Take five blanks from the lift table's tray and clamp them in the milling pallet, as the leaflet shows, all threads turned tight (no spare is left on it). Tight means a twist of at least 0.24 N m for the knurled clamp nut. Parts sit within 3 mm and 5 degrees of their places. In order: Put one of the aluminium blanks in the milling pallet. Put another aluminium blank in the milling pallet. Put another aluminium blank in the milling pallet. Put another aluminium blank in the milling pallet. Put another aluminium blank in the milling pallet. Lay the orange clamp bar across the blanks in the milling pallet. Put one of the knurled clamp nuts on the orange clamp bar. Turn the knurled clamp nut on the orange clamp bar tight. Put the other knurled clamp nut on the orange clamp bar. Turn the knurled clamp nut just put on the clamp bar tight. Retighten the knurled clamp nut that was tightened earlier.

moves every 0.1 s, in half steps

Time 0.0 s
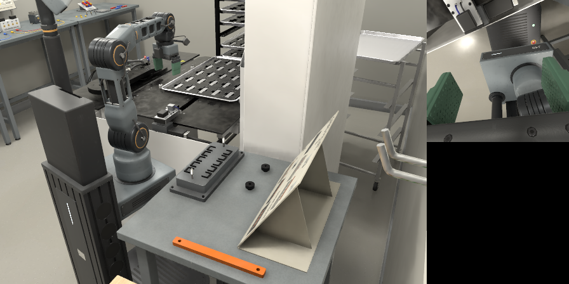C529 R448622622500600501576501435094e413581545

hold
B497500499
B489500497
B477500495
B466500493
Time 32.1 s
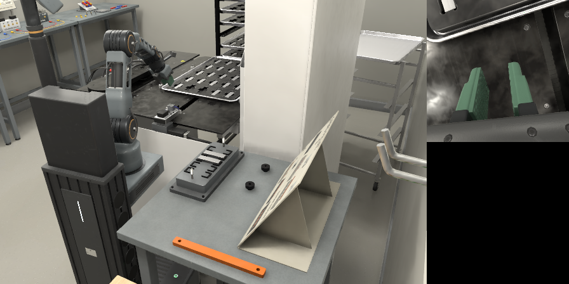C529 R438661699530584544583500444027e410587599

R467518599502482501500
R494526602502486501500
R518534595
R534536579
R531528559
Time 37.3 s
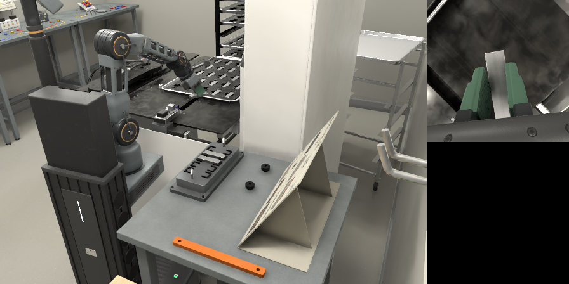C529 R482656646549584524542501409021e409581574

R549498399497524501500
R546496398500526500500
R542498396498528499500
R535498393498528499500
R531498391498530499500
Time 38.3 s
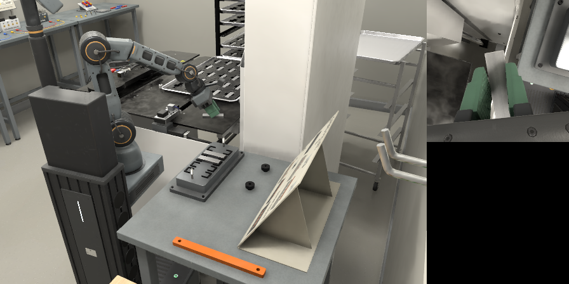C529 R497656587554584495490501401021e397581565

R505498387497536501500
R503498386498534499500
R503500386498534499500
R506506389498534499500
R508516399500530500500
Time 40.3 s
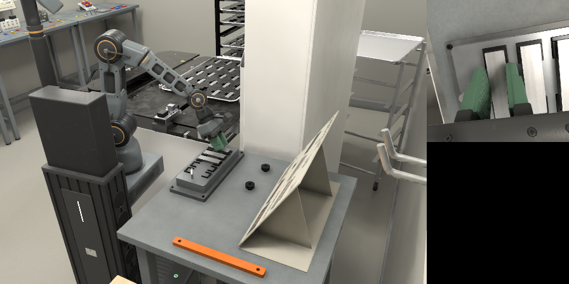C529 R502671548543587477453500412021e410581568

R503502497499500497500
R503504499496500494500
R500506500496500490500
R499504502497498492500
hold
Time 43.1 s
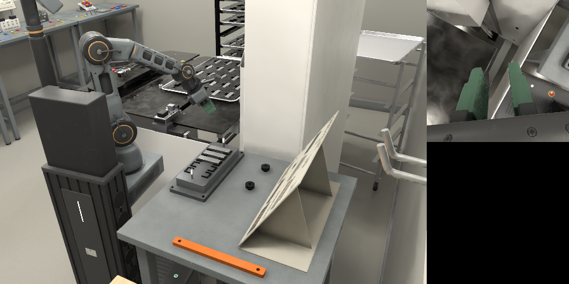C529 R493658606553584510518500402027e398581565

R485508607502462501500
R485506607502462501500
R484506609500462500500
R484506609500464500500
R484508609502464501500
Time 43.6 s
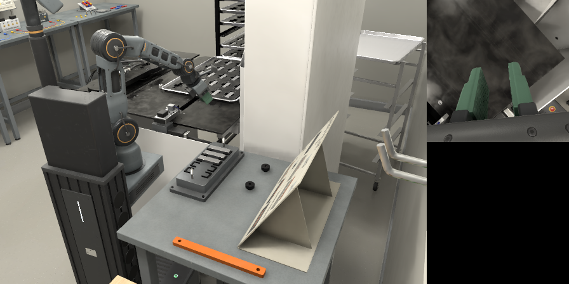C529 R488659636546584527551500414027e407581570

R484508609502462501500
R485506607502462501500
R485506607502464501500
R483508608500464500500
R484508609500464500500
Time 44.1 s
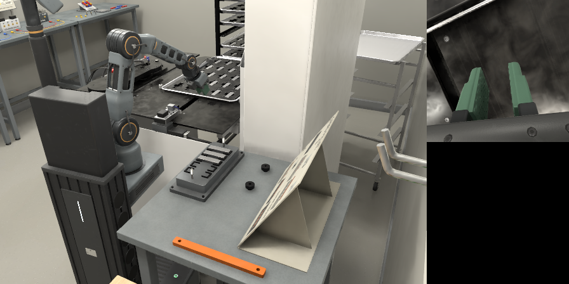C529 R483661666534585541577500436027e417583583

R490510606502466501500
R501516605502472501500
R516524600502480501500
R527532594500488500500
R537534583
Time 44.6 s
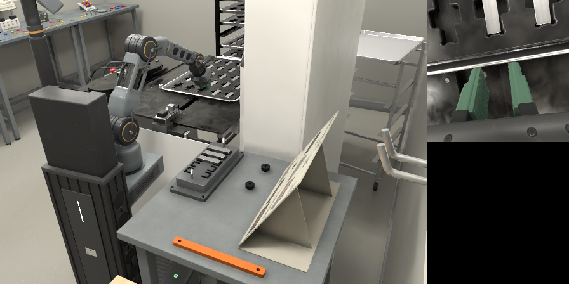C529 R486666693525585547588500453027e428592602

R535532567503498499500
R526524546
R517514527
hold
hold
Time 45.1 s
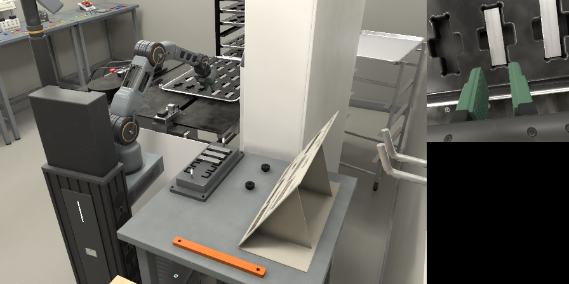C529 R491671702525584548588501453027e434601612

hold
hold
hold
R509506515
R516514533
R526522552
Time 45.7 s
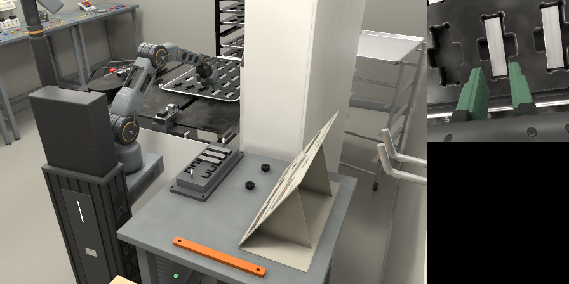C529 R494673707525584548588501453027e436604615

R531526561500502500500
R526530550
R517532531
R507528514
R500524504
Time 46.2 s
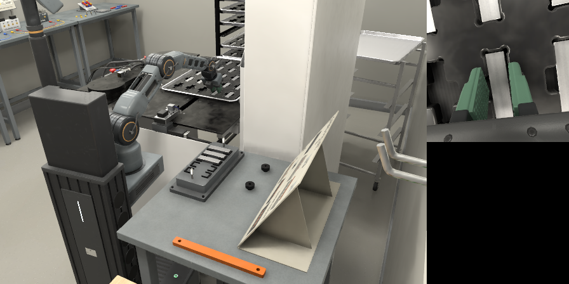C529 R499681716525584547588501453027e441617624

R498514499
hold
hold
R500500500500500500483
hold
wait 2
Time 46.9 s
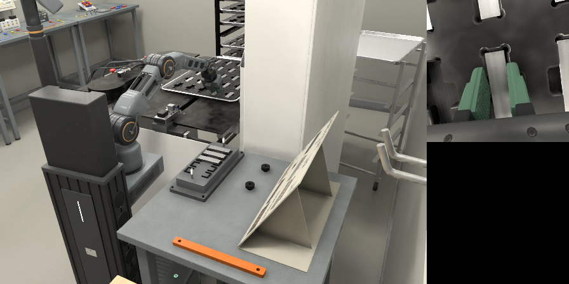C529 R498682716525584548588501453022e441618624

hold
hold
R500496500
R502480501
R502460501
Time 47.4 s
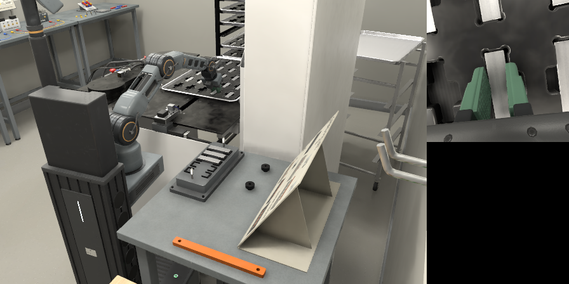C529 R499679716525584548588501453021e441617624

R499442497
R494430489
R480430461
R466440431500502500500
R468452411500506500500
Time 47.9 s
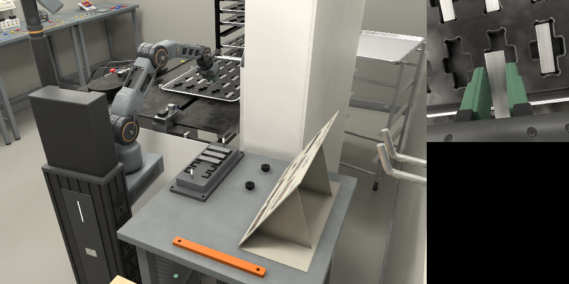C529 R493662705526584548587501452021e436604615

R479468400498510499500
R495484394497516501500
R507492390499522502500
R516496390500524500500
R517498388498524499500
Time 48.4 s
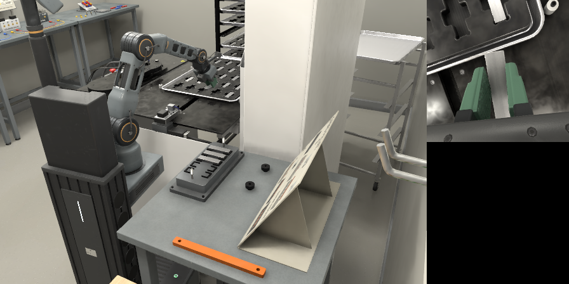C529 R494658676534584542577501437021e427589595

R517500388497524501500
R517498388499524502500
R517498388500524500500
R517498388498526499500
R516500390497526501500
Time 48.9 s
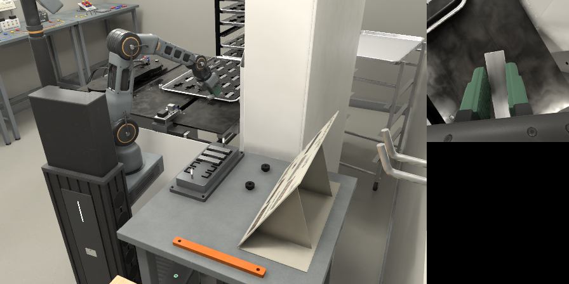C529 R499657645543584533561500421021e418583580

R518498390499524502500
R519498389500524500500
R517498388498526499500
R515498387498526499500
R515498387500526500500
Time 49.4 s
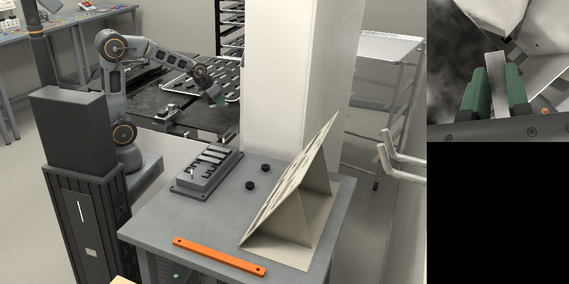C529 R503657614549584523541501409021e409581571

R511498387500526500500
R506498388497526501500
R500498387497528501500
R495500385498530499500
R488500386498532499500
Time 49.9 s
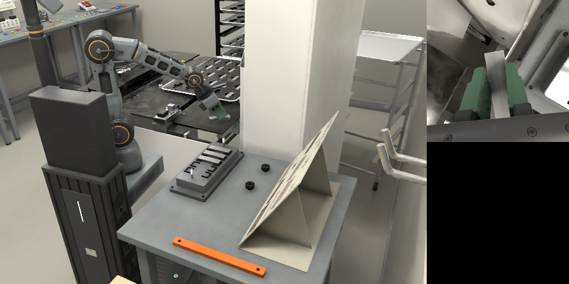C529 R503656583553584509517500401021e401581568

R482498388500534500500
R478498388500534500500
R471500390497534501500
R464500391497534501500
R459500391500536500500
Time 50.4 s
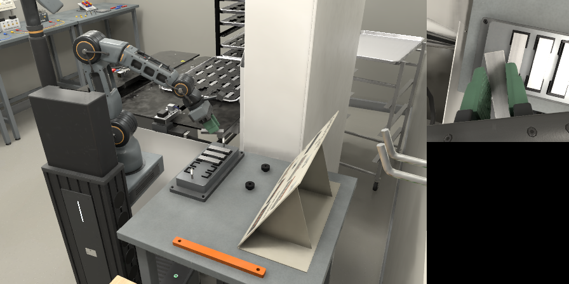C529 R495656553553584493485501401021e392582570

R458500393500536500500
R458502393497536501500
R460506394497536501500
R466514401499532502500
R484536430499522502500
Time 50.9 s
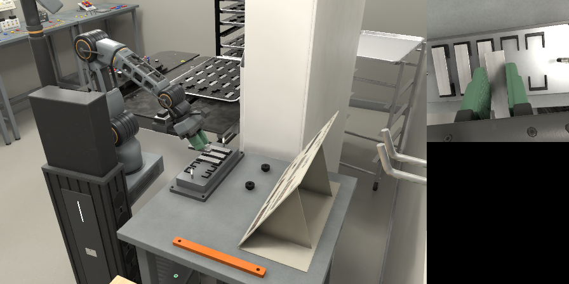C529 R485658525548584477456501410021e392582575

R506552459498512499500
R515550480
R513540490
R506522496
hold
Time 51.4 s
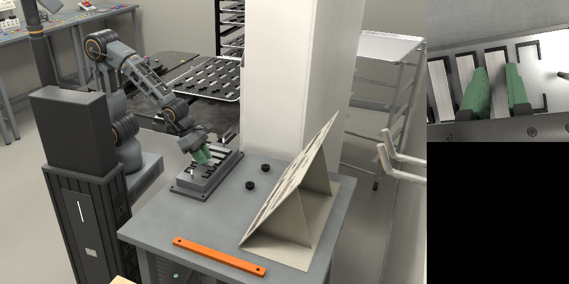C529 R488668521548584475453500412021e402581570

hold
R501500498504500506500
R503502497506500511500
R503508499505500509500
R500512500
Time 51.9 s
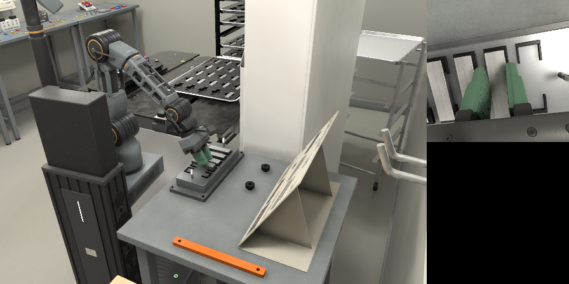C529 R488669521543587477453500412021e405581568

R500510500
R500508500
R503506499
R505504498499500497500
R503504499496500494500
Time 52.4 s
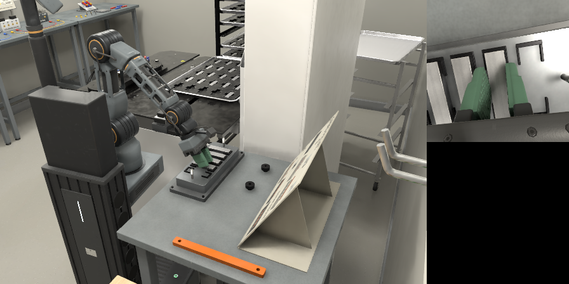C529 R489671521544587477453500412021e406581568

R502506501495500491500
R502506501496500494500
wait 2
R503504499500500500510
R503504499500500500506
hold
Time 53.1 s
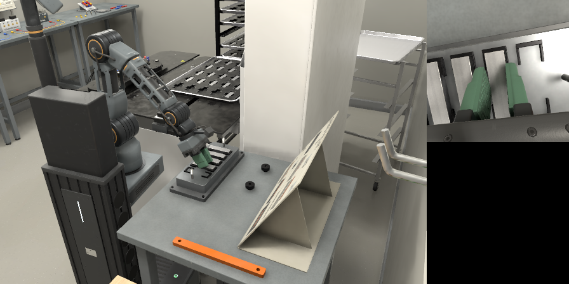C529 R488672521547584475453500412021e405581568

hold
R500498500
R497482503
R494462504
R494438508500498500500
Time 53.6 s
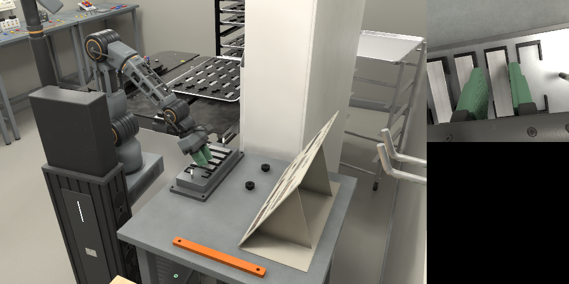C529 R488668521547584475453500412027e402581570

R500426522500494500500
R516448555500482500500
R533478586500468500500
R541498602500462500500
R542506605500462500500
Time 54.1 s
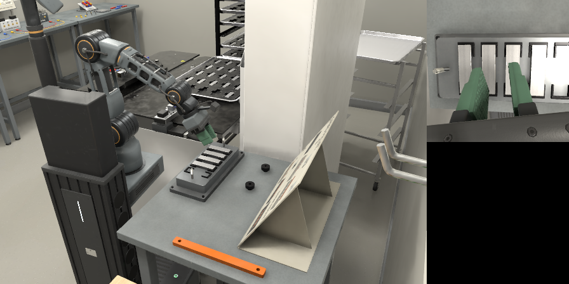C529 R493657539552584485472500404027e394581572

R542508605502462501500
R540506606503462499500
R535506608503462499500
R529506610500462500500
R525508610500464500500
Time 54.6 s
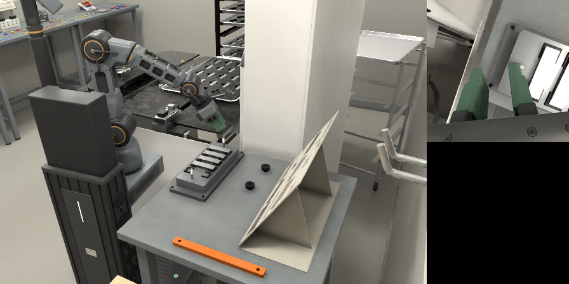C529 R503658568553584503507499400027e400581568

R520508613503464499500
R512506614503464499500
R506504613502466501500
R498504612502468501500
R494506612500468500500
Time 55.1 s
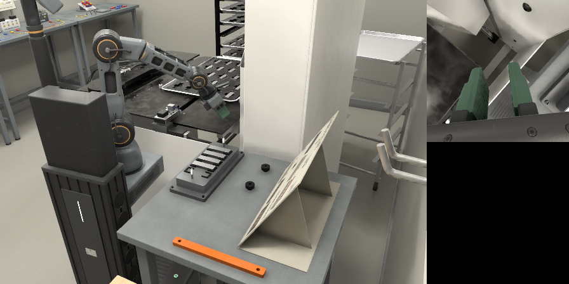C529 R506659599549585520538500408027e407581569

R491504613501468498500
R488506615502470501500
R487506612502470501500
R487504612502470501500
R487504612502470501500
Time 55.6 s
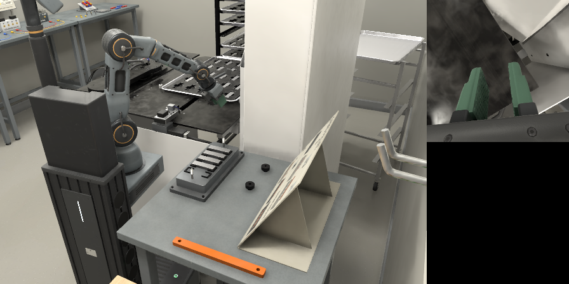C529 R503660630542585533563500422027e416582575

R487506612500470500500
R487506612500470500500
R485506611502470501500
R489506613502472501500
R494510611502474501500
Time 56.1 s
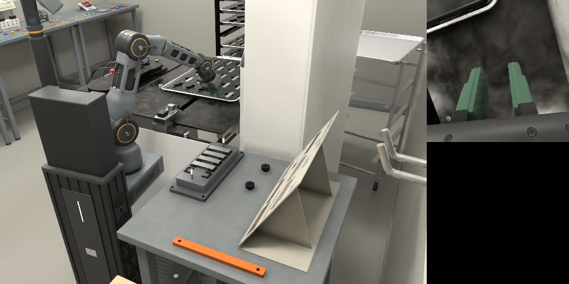C529 R499661660531585543581500442027e426586587

R508518610503478499500
R521526604503484499500
R532534594
R537536581500498500500
R533528562
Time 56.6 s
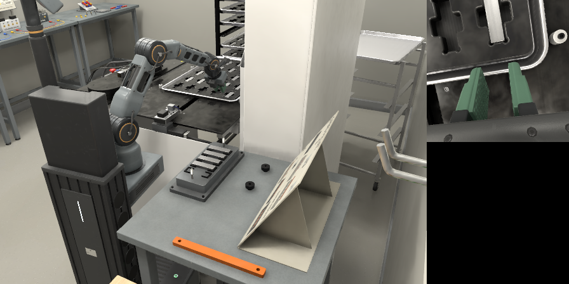C529 R505668687525585547588500452027e438598605

R522520540
R511510520
hold
R500502500
hold
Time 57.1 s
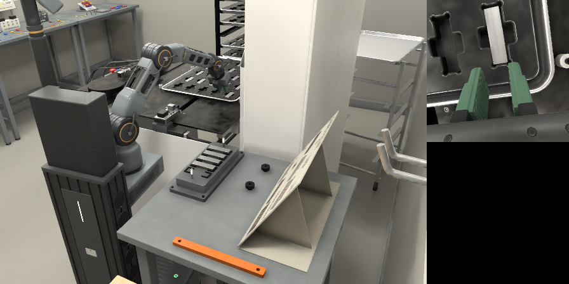C529 R508670693525585547588500452027e441603609

R501502503
R509506515
R517512531
R528522551500498500500
R536528563
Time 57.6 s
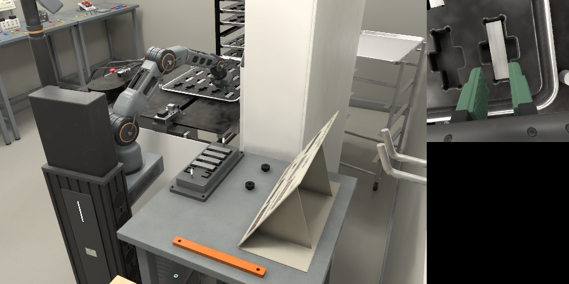C529 R511673699525584547588500453027e445610614

R530534552503498499500
R519534532
R509528515
R502524505
R500514500
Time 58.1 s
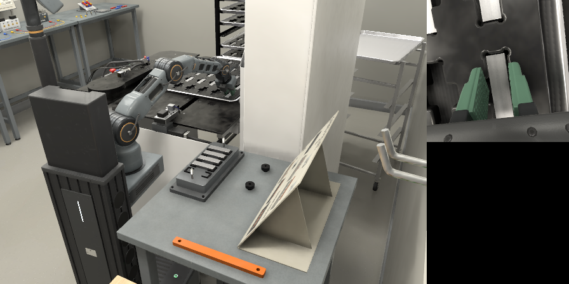C529 R516681708525584548589500454027e450621621

hold
hold
R500504500500500500483
hold
hold
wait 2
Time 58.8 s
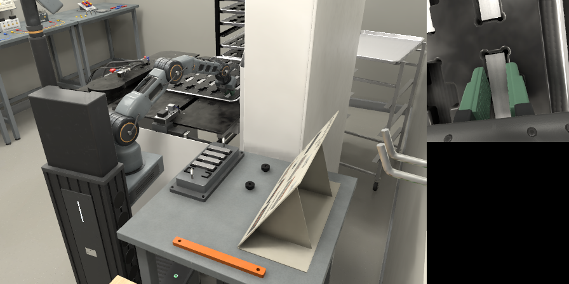C529 R516682707526584549589500453022e450621620

hold
R500500500
R500486500
R500466500
R499442497
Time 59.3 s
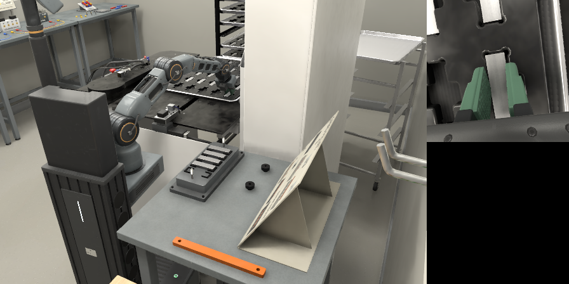C529 R516678707525584549589500454021e449620620

R495432491
R484432467
R469438439497502501500
R465450418499504502500
R470466407500508500500
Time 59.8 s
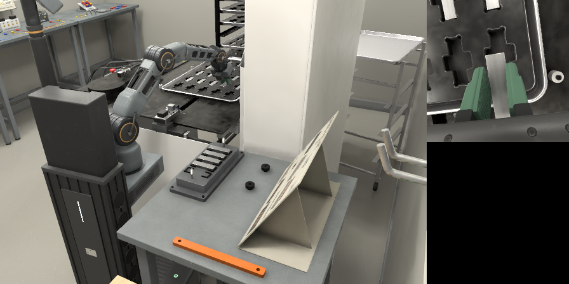C529 R510661695526584548588500452021e442604609

R482482399500514500500
R493490393497518501500
R499496391497520501500
R500498392499522502500
R502500392500524500500
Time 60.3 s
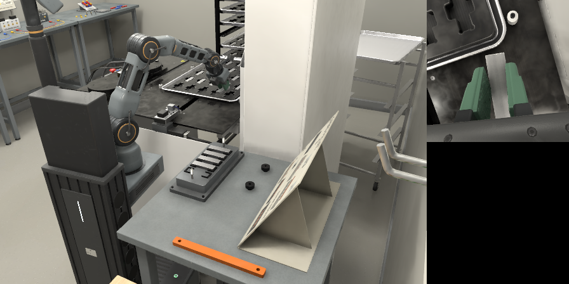C529 R508658666533584543579501438021e431589592

R502500392498524499500
R500498392497524501500
R500498392499524502500
R502498392500522500500
R502498392500522500500
